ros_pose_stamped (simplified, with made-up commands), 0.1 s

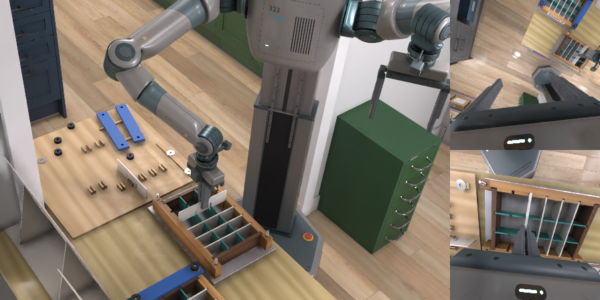R 533 -132 947, 0 0 -100, 59 80 -1, 3. L 576 360 1454, 0 0 -100, 0 -100 0, 128. Base. Camera 1837 224 2320, -74 -17 -65, -28 96 7
right_pose: {position: {x: 0.5326, y: -0.1321, z: 0.9467}, orientation: {x: -0.312, y: -0.950, z: 0.003, w: 0.001}}
right_gripper: {position: 0.0033}
left_pose: {position: {x: 0.5761, y: 0.3596, z: 1.4536}, orientation: {x: 1.000, y: 0.000, z: -0.001, w: 0.001}}
left_gripper: {position: 0.1280}
base: {forward: 0.0000, left: 0.0000, turn_left: 0.000}

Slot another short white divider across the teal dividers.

right_pose: {position: {x: 0.5323, y: -0.1315, z: 0.9258}, orientation: {x: -0.312, y: -0.950, z: 0.002, w: 0.001}}
right_gripper: {position: 0.0003}
left_pose: {position: {x: 0.5764, y: 0.3597, z: 1.4535}, orientation: {x: 1.000, y: 0.000, z: -0.002, w: 0.001}}
base: {forward: 0.0000, left: -0.0001, turn_left: 0.000}
